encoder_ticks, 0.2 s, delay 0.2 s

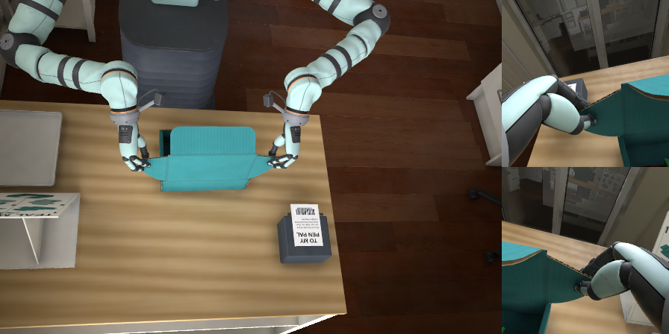R joints 60 39 -40 107 62 -96 118, 585 -74 175, 15 45 -88, 95 -32 0, 0, tips 11 34 104, 17 42 105, 6 45 106. L joints 62 75 -54 113 68 -65 112, 575 232 175, 17 -44 -88, -93 -37 1, 0, tips 11 -33 104, 18 -41 105, 6 -44 105. Torso joints 209. Base. Camera 1066 -64 1221, -40 21 -89, 7 98 19
2731,2495,1592,3262,2749,951,3390,0,11,34,104,17,42,105,6,45,106,2756,2896,1434,3332,2818,1309,3325,0,11,-33,104,18,-41,105,6,-44,105,209,0,0,2048

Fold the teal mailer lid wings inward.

2709,2437,1586,3312,2697,780,3651,0,18,59,91,16,25,97,4,33,99,2739,2866,1441,3412,2745,1132,3649,1,18,-57,92,16,-25,96,4,-33,99,209,0,0,2048
